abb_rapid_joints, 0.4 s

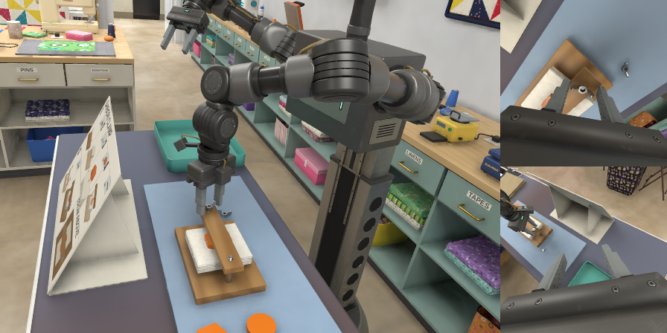R joints 126 59 -83 127 -72 9 -46, 501 -254 380, 58 40 -71, 57 -82 0, 61. L joints 109 15 -118 88 -67 19 -88, 573 149 108, 1 0 -100, -94 -34 -1, 47. Torso joints 772. Base. Camera 929 819 628, -50 -73 -47, -85 52 10
T_ROB_R: MoveAbsJ [125.8,58.9,-83.4,127.5,-71.6,9.0,-45.9], vmax, fine, tool0;
T_ROB_R: g_MoveTo 60.9;
T_ROB_L: MoveAbsJ [109.0,14.7,-118.5,88.2,-66.8,18.6,-87.5], vmax, fine, tool0;
T_ROB_L: g_MoveTo 46.7;
Set_torso [772.4];
Set_base [0.0,0.0,0.0];

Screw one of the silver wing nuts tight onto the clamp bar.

T_ROB_R: MoveAbsJ [125.8,59.0,-83.4,127.6,-71.6,9.0,-45.9], vmax, fine, tool0;
T_ROB_L: MoveAbsJ [106.9,15.1,-114.5,87.1,-71.0,16.7,-33.1], vmax, fine, tool0;
